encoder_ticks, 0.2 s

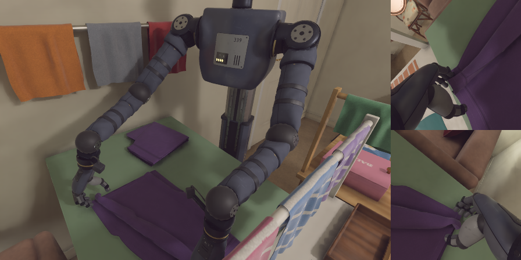R joints 40 19 -34 54 26 -72 36, 614 -252 845, -36 13 -93, 87 -32 -38, 55, tips 15 12 124, 21 82 125, 4 82 125, -13 83 121, -28 84 110. L joints 37 8 -23 56 13 -74 -3, 608 199 847, -33 22 -92, -90 22 38, 55, tips 15 -12 125, 21 -82 126, 4 -82 125, -12 -82 122, -28 -83 110. Torso joints 843. Base. Camera 878 284 1441, -74 -41 -53, -50 87 3
2506,2261,1666,2662,2341,1227,2453,55,15,12,124,21,82,125,4,82,125,-13,83,121,-28,84,110,2466,2138,1788,2687,2197,1205,2016,55,15,-12,125,21,-82,126,4,-82,125,-12,-82,122,-28,-83,110,843,0,0,2048

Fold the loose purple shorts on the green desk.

2504,2263,1666,2670,2340,1224,2455,66,15,7,124,21,87,125,4,87,125,-13,87,121,-27,88,110,2463,2139,1788,2697,2196,1203,2017,65,15,-7,125,21,-87,126,4,-87,125,-12,-87,122,-27,-88,110,843,0,0,2048
